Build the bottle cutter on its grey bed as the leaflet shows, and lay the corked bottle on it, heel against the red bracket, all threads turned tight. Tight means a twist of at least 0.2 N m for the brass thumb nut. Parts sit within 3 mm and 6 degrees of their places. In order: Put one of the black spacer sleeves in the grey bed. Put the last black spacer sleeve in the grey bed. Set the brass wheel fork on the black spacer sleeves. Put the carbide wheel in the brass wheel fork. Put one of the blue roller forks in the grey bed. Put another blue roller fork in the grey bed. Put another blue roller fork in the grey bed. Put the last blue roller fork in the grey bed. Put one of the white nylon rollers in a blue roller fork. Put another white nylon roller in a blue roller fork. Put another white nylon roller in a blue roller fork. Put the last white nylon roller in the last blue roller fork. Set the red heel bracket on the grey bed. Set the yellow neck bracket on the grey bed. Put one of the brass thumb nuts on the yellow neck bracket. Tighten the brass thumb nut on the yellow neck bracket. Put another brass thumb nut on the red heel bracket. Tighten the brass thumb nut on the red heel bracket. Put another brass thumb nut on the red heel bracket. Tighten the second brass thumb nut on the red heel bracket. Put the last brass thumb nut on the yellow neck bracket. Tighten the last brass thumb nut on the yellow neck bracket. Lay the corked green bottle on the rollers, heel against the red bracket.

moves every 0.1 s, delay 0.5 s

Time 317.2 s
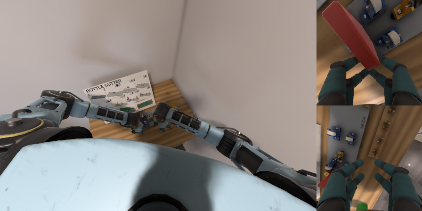C563 R505668300500600500568500427022t519481631i519519631m481519631r481481631e571605262 L464692297500600500597500474019t519517630i519483630m481495630r481505630e407586295

L497499498500514500500
L495499499500529500500
L494499501500540501500
L493499501500542501500
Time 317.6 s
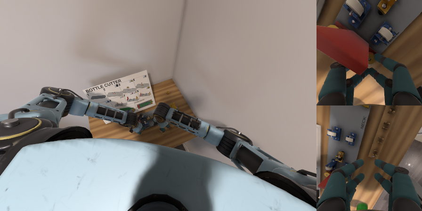C564 R505668299500600500568500426022t519481631i519519631m481519631r481481631e571605261 L463692298500600500588500453018t519517630i519483630m481495630r481505630e407585296

L494499500500532501500
Li501529484
hold
hold
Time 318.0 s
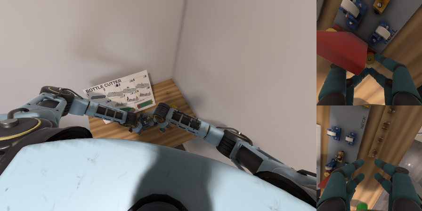C564 R505668299500600500568500427022t519481631i519519631m481519631r481481631e571605261 L463691298501600501582500442017t520517630i519484630m481495630r481505630e407584297

Li501529484
Li502529484
Lt499489496i501515494m500517491r500483491
Lt500501500i500499500m500501500r500501500
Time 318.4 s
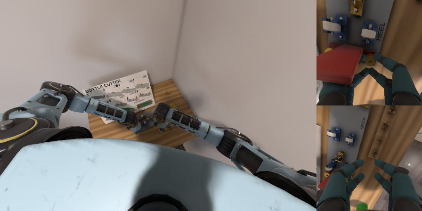C564 R504668299500600500568500426022t519481631i519519631m481519631r481481631e570605261 L462691299500600501555500416014t520516630i519486629m481495630r481505630e407582299

Lt500502500i500498500m500498500r500502500
Lt499504500i500497500m500496500r500504500
Lt499508500i500492500m500485500r500514500
Lt499509500i500490500m500484500r500516500
Lt498508501i500492501r500514501
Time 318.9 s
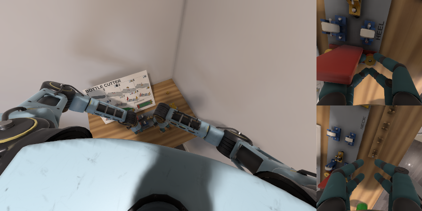C564 R504668299500600500568500426022t519481631i519519631m481519631r481481631e570605261 L462691300500600501553500415015t521516630i519485630m481494630r481505630e407582299

Lt498500501i500499501m500493501
R501495499 L501498499t499497500
R501487498 L500494498m500498500r500502500
R501477498 L500487498t500498500e496492503
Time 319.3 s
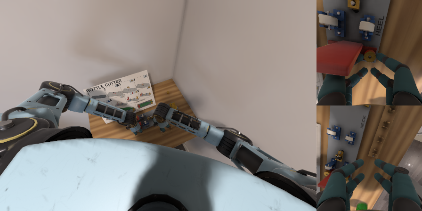C563 R505668300500600500568500427022t519481631i519519631m481519631r481481631e571605262 L461691300500600501553500415030t521524630i519478630m481486631r481514631e408582300

R501468499 L501478498m500499500e492487503
R501466499e506489513 L501466499e487481502
R501468499e508485518 L501453499e482475500
R501476499e507485517 L501445499
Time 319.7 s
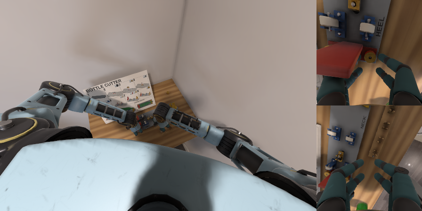C563 R505667300500600500568500427022t519481631i519519631m481519631r481481631e571605262 L461691299500600500553500415036t519526631i519475631m481476631r481524631e408582300

R501485499 L501443498
L501449499
L501461499
L501474499
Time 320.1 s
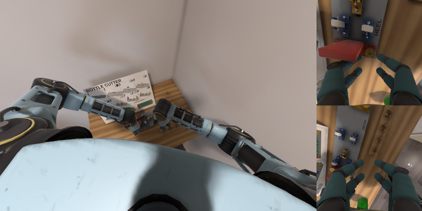C563 R505658300500600501568501426022t519481631i519519631m481519631r481481631e573604264 L461683299500600501553501415034t519525631i519475631m481475631r481525631e406578301

hold
hold
hold
hold
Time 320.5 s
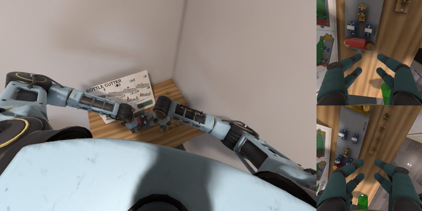C563 R505653300500600501568500426022t519481631i519519631m481519631r481481631e575600268 L461666299500600501553501415034t519525631i519475631m481475631r481525631e399569299

B500500501
B501500507
B503499518
L500499499 B505498532
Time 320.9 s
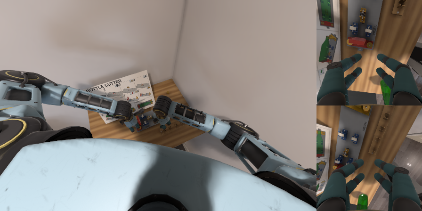C563 R505653300500600500568500427022t519481631i519519631m481519631r481481631e575600268 L461662299500600501553500415034t519525631i519475631m481475631r481525631e397566298

B507497544
B508496555
B509496563
B511496570
B512496575
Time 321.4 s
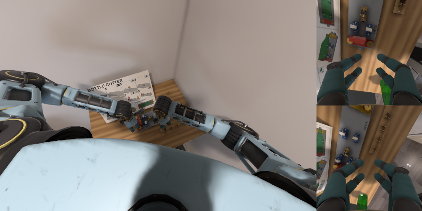C563 R505653300500600500568500427022t519481631i519519631m481519631r481481631e575600268 L461662299500600501553500415034t519525631i519475631m481475631r481525631e397566299

B512495577
B511495575
B511496572
B510496566
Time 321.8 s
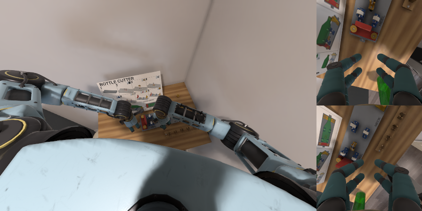C563 R505653300500600500568500426022t519481631i519519631m481519631r481481631e574600268 L461662299500600500553500415034t519525631i519475631m481475631r481525631e396566298

B509496558
B507497548
B506498537
B504499524
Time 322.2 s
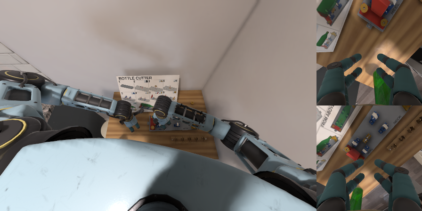C564 R505653300500600500568500427022t519481631i519519631m481519631r481481631e575600267 L461662299500600500553500415034t519525631i519475631m481475631r481525631e397566298

B502499511
hold
hold
hold
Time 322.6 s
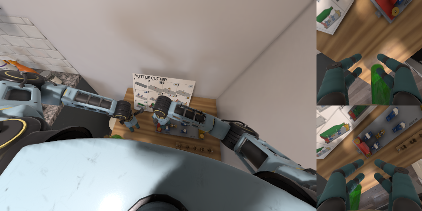C563 R505653300500600500568500427022t519481631i519519631m481519631r481481631e575600268 L461662299500600500553500415034t519525631i519475631m481475631r481525631e396566298

hold
hold
R504495503500504500500t500496500i500505501m500504500r500495501
R508490507500509501500t500492500i500508501m500508500r500492501
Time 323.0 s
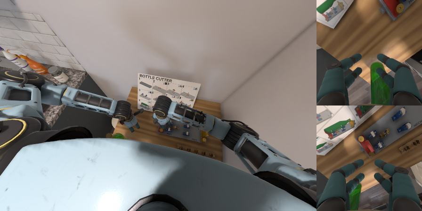C564 R505653300500600500568500427022t519481631i519519631m481519631r481481631e575600267 L461662299500600500553500415034t519525631i519475631m481475631r481525631e397566298

R514481514500518502500i500507500
R520473521500526502500r500496500
R527464529499535503500
R532458535499541504500
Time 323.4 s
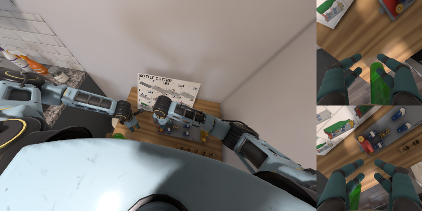C563 R505653300500600500568500427022t519481631i519519631m481519631r481481631e575600268 L461662299500600500553500415034t519525631i519475631m481475631r481525631e396566298

R536454539499545504500e514488507
R539454540499547504500e520479514
R543456540499548504500e524473515
R547461540500547504500e529470514
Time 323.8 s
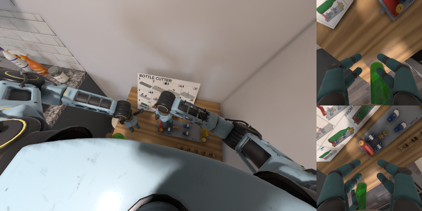C563 R508648304498600500555501416037t519473631i519526631m481527631r481474631e577599268 L461662299500600500553500415034t519525631i519475631m481475631r481525631e397566298

R553468538500547504500e528475506
R558476536501547503500
R563484531502547503500
R567492526503547503500
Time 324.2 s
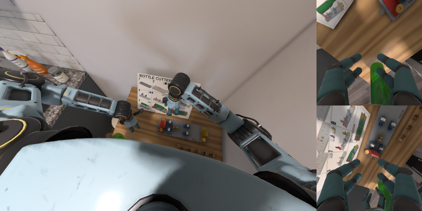C563 R519634316494600501510501401038t519473631i519527631m481527631r481473631e582596270 L461662299500600500553500415034t519525631i519475631m481475631r481525631e396566298

R569503519503547503500
R568512513503546502500
R563523507503546501500
R557533503504545500500
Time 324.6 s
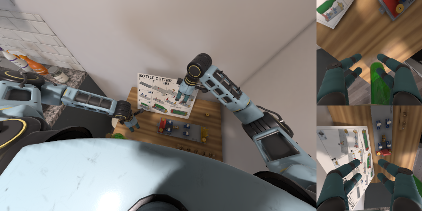C563 R535623329491599505458500409038t519473631i519527631m481527631r481473631e591588272 L461662299500600500553500415034t519525631i519475631m481475631r481525631e396566298

R551545499504546499500
R505499496501501500500 B500500501
hold
B500500501
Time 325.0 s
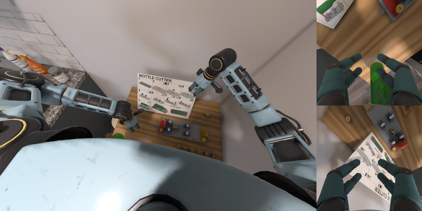C563 R556623337491599512418500443038t519473631i519527631m481527631r481473631e599587266 L461662299500600500553500415034t519525631i519475631m481475631r481525631e396566298

R505500499500501501500
hold
L501499500
L498500505
